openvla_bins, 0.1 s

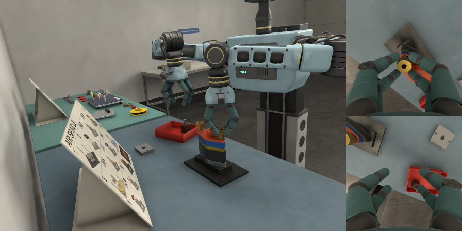R 20 -56 952, 11 95 30, -85 -7 53, 50, tips 18 -33 131, 19 33 131, -19 33 131, -19 -33 131. L 147 40 753, 10 95 30, -98 6 16, 14, tips 18 15 131, 19 -15 131, -19 -15 131, -19 15 131. Base. Camera 1297, -11 -95 -30

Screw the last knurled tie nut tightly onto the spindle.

128 128 128 128 128 128 116 128 128 128 128 128 128 128 128 128 128 128 128 128 128 128 123 85 115 33 128 128 128 128 128 128 128 128 128 128 128 128 128 128 128
